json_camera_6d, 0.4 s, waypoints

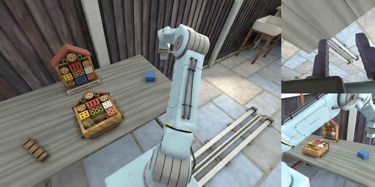R 143 -196 903, 0 68 73, -1 -73 68, 38. Base. Camera 716, 0 -67 -74
{"arm": {"position": [0.143, -0.196, 0.903], "rotation": [-1.000, 0.010, -0.008, -0.012, -0.734, 0.679], "gripper": 0.038}, "base": [0.000, 0.000, 0.000]}

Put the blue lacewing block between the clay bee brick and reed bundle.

{"arm": {"position": [0.113, -0.188, 0.949], "rotation": [-1.000, 0.002, -0.004, -0.004, -0.641, 0.768], "gripper": 0.069}, "base": [0.000, 0.000, 0.000]}
